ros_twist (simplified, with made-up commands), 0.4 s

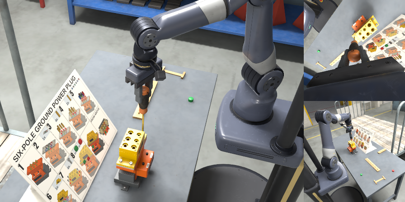R 412 267 1122, 0 0 -100, 44 90 0, 31. Base. Camera 187 1100 1893, 17 -72 -68, -96 -27 4

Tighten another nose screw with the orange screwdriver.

twist: {linear: {x: -0.009, y: -0.003, z: -0.005}, angular: {x: 0.00, y: 0.00, z: -1.81}}
gripper: {position: 0.021}
cmd_vel: {linear: {x: 0.000, y: 0.000}, angular: {z: 0.000}}
